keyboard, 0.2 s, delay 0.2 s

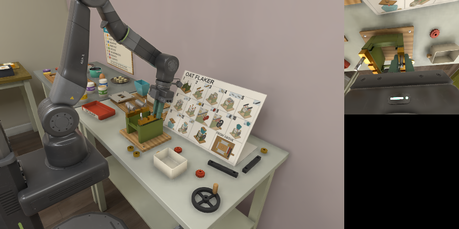R -57 446 839, -20 97 -17, 65 0 -76, 16. Base. Camera 1431, 1 47 88, 100 -2 0

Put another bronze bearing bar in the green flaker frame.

> f3 x16
